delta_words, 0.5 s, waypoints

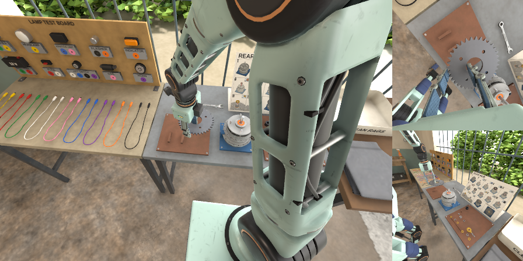R -21 553 403, 6 99 14, 41 -15 90, 53. Base. Camera 710, 0 82 57, 100 0 0

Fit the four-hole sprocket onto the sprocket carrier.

R right 155 up 41 away 18 cw 23 tipright 1 close 9 B500500500
